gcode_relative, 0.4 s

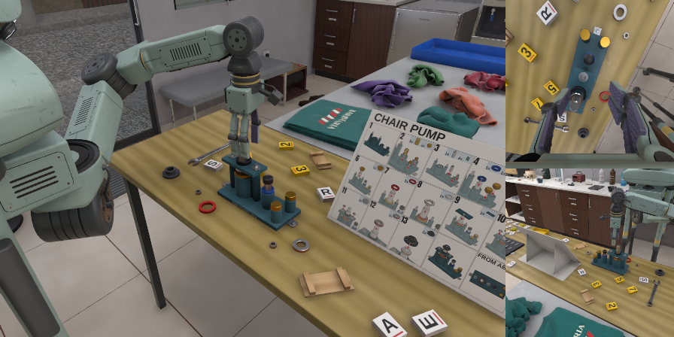R 618 -42 187, 0 -1 -100, -95 -31 0, 65. Base. Camera 107 -588 598, 58 61 -54, 71 -70 -2

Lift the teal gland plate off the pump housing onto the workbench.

G91 G1 X14.0 Y30.7 Z5.9 A0.1 B-0.1 C-13.5 S64.6
